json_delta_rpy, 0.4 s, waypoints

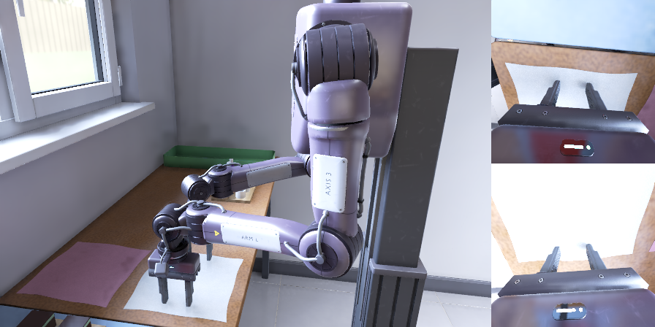R 390 -78 20, 0 0 -100, 100 0 0, 50. L 389 111 20, 0 0 -100, 100 -1 0, 50. Base. Camera 116 771 606, 15 -93 -33, -99 -16 1

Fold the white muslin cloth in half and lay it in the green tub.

{"right": {"position": {"x": 1.3, "y": -0.3, "z": -5.6}, "rotation": {"roll": 0.1, "pitch": 0.0, "yaw": 0.0}}, "left": {"position": {"x": 2.3, "y": 1.1, "z": -6.0}}, "base": {"forward": 0.1, "left": -0.2, "turn_left": 0.0}}
